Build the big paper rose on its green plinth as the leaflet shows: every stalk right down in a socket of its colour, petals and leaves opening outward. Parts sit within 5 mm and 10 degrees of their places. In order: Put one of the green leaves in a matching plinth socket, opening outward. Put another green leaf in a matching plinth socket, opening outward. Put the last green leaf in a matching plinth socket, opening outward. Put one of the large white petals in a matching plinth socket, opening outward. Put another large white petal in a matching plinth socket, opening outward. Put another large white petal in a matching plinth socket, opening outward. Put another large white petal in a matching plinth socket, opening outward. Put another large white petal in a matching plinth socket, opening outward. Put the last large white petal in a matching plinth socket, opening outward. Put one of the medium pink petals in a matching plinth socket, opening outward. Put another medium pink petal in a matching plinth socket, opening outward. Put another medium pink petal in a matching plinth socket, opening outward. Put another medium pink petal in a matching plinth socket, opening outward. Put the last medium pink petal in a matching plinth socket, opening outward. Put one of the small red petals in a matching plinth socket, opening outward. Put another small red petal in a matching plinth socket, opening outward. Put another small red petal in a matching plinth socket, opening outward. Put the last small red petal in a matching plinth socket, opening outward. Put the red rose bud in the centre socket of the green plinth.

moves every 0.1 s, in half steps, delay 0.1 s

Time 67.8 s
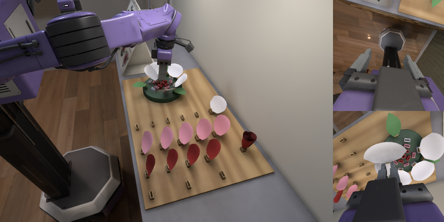C545 R494609409490599498484500599013e461539338 L412577439500600500530500405094e364500505

R468526529500412500500
R471534525500422500500e507536521
R479536520500438500500e504532515
R488530512500462502500e504528510
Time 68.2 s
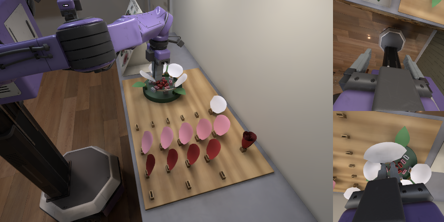C545 R489613414492599493438500578013e462544341 L412577439500600500530500405094e364499505

R495516505
hold
hold
hold
